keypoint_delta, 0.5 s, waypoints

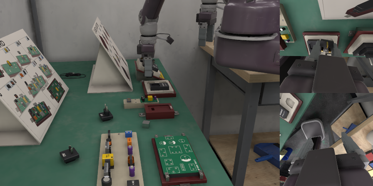R 282 231 1121, 0 100 0, 51 0 86, 94. L 33 343 1042, 0 100 -2, 10 2 99, 39. Base. Camera 422, 0 39 92, 100 1 0

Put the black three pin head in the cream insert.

R500500500 L513522513494500463510501541 B500500500
